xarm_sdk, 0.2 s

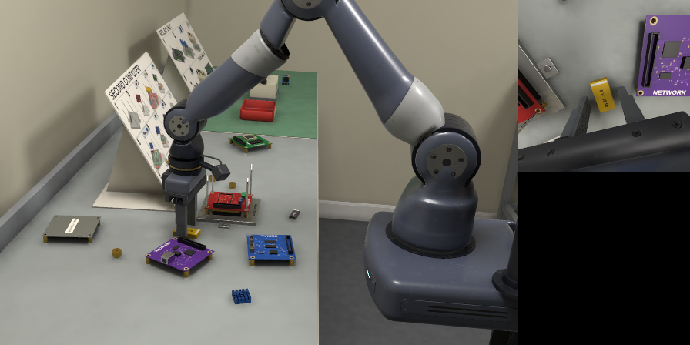R 534 -59 23, 0 0 -100, 16 99 0, 43. Base. Camera 315 1042 605, 6 -92 -38, -100 -9 4
arm.set_servo_cartesian([533.6, -58.6, 23.1, -179.9, -0.3, 170.7])
arm.set_gripper_position(333)
base.move(0.0, 0.0, 0.0)

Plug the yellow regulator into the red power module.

arm.set_servo_cartesian([533.1, -58.6, 16.4, -179.9, -0.2, 170.7])
base.move(0.0, -0.2, 0.0)
